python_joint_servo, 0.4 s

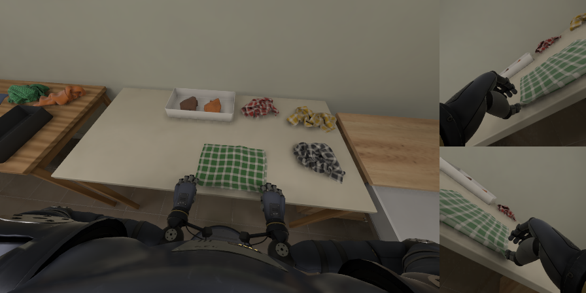R joints 24 48 -103 128 -58 -90 103, 331 -139 862, 57 2 -82, 82 3 58, 22, tips 15 28 124, 21 65 125, 4 66 125, -12 66 122, -27 68 109. L joints 10 48 -90 128 -62 -87 99, 323 143 861, 57 1 -82, -82 -2 -57, 22, tips 15 -28 125, 21 -65 125, 4 -65 125, -12 -66 122, -27 -68 109. Torso joints 764. Base. Head 8 55. Camera 122 10 1465, 57 8 -82, 14 -99 0
right.servo_j([0.416, 0.840, -1.806, 2.237, -1.008, -1.574, 1.804])
right.gripper.move(0.022)
right.move_thumb(0.015, 0.028, 0.124)
right.move_index(0.021, 0.065, 0.125)
right.move_middle(0.004, 0.066, 0.125)
right.move_ring(-0.012, 0.066, 0.122)
right.move_little(-0.027, 0.068, 0.109)
left.servo_j([0.178, 0.832, -1.569, 2.233, -1.082, -1.511, 1.731])
left.gripper.move(0.022)
left.move_thumb(0.015, -0.028, 0.125)
left.move_index(0.021, -0.065, 0.125)
left.move_middle(0.004, -0.065, 0.125)
left.move_ring(-0.012, -0.066, 0.122)
left.move_little(-0.027, -0.068, 0.109)
torso.move(0.764)
base.move(0.000, 0.000, 0.000)
head.move(0.139, 0.960)

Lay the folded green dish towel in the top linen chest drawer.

right.servo_j([0.520, 0.948, -1.840, 2.329, -0.918, -1.410, 1.756])
right.gripper.move(0.028)
right.move_thumb(0.015, 0.025, 0.124)
right.move_index(0.021, 0.069, 0.125)
right.move_middle(0.004, 0.069, 0.125)
right.move_ring(-0.012, 0.069, 0.122)
right.move_little(-0.027, 0.071, 0.109)
left.servo_j([0.256, 0.938, -1.563, 2.336, -0.958, -1.364, 1.653])
left.gripper.move(0.028)
left.move_thumb(0.015, -0.025, 0.125)
left.move_index(0.021, -0.068, 0.125)
left.move_middle(0.004, -0.068, 0.125)
left.move_ring(-0.012, -0.069, 0.122)
left.move_little(-0.027, -0.071, 0.109)
